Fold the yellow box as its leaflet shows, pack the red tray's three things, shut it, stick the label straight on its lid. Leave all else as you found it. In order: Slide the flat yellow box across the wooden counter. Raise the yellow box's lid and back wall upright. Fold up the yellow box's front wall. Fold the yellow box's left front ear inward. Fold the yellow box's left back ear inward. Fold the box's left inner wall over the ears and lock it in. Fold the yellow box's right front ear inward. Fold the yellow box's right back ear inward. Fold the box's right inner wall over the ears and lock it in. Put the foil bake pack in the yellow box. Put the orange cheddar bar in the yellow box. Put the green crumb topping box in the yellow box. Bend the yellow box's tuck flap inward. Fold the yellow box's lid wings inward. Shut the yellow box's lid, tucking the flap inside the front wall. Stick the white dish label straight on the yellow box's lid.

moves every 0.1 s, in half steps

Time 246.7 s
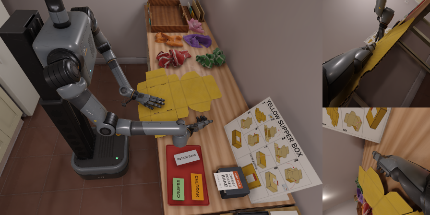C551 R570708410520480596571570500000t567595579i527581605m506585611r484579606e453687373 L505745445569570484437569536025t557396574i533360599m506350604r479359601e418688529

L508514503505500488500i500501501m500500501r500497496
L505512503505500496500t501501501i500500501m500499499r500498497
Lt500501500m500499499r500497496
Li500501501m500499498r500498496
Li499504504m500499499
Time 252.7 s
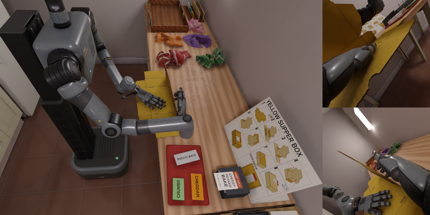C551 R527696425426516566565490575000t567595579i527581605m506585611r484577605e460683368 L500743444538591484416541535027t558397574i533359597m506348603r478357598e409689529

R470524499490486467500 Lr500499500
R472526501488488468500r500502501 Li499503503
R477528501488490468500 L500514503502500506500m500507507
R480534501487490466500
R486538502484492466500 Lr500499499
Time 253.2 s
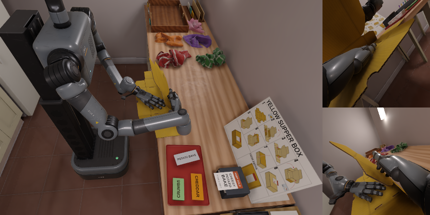C551 R520705424430546554552481583000t567595579i527581605m506585611r484580606e456685366 L501743444539591484417542535027t558397574i533358597m506348603r478356597e408689528

R491542502484494469500 Li499502503m500507506r500500499
R498546504485496468500
R502548506484498466500
R504546505485500465500 Lm500508507
R501540502491502465500 L498512501i499504504m500508508
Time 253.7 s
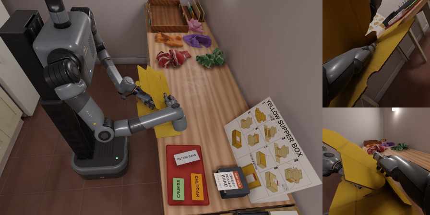C551 R519716425445571544543479588000t567595579i527581605m506585611r484579606e451687364 L501743444539591484416542535028t558397574i533357597m506348602r478356597e408689528

R496538498495500464500m500499500
R496528498498500473500
R496518498m500498501 Li499502502m500508508
L500512503m500508508
Rm500497501
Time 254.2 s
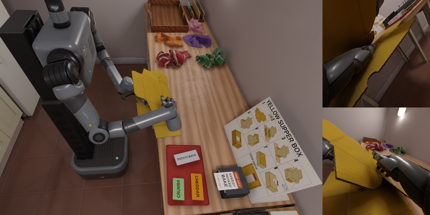C551 R519723425463583542538472588000t567595579i527582604m506586610r484579606e445689363 L500743444539591484416542535027t558397574i533358597m506348602r478356597e408689528

hold
Rm500497502 Lm500507508
Ri500499501 Li500502502
Rm500496502
Lm500506507
Lm500506506
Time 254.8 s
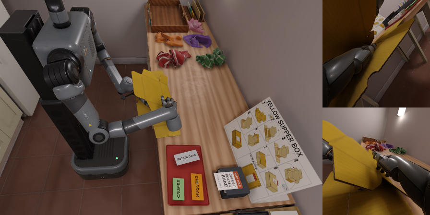C551 R520723425463583542538472588000t567595579i527581605m506586611r484579606e445689363 L500743444539591484416542535028t558397574i533358597m506348602r478356597e408689528

Ri500500499 Lm500506506
Rm500496501
hold
hold
Lm500505506
hold
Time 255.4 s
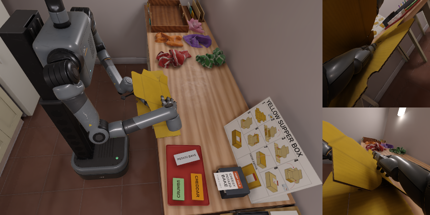C551 R520723425463583542538472588000t567595579i527581604m506585611r484579606e445689363 L500743444539591484416542535028t558397574i533357596m506347602r478356596e408689528

hold
Lm500506506
Lm500507507
Lm500506506
R500504500498500504500 Lm500505505
R503494500499500517500
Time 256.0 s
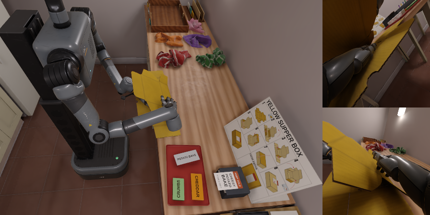C551 R520722425463583542538472588000t567595579i527581604m506585611r484579606e445689363 L500743444539591484416542535028t558397574i533357596m506347602r478356596e408689528

R506480500501498531500
R502468499504498539500m500497500 L501510504
R500460497509500537500 Li499502503
R499454496513500534500
R499454496516500534500m500500499 L500510503502498506500
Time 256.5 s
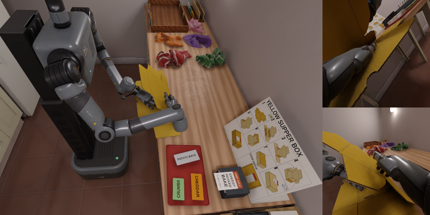C551 R519713425440565547545479587000t567595579i527581604m506582611r484579606e453686365 L500743444539591484416542536028t558397574i533357596m506347601r478356596e408689528

R505456496516502534500 Lr500500501
R510460496515506535500m500501500 Li499501502
R516466500513508534500m500502500 Li499502503
R520472501513508534500
R525474502513510534500 Li499504504r500502501
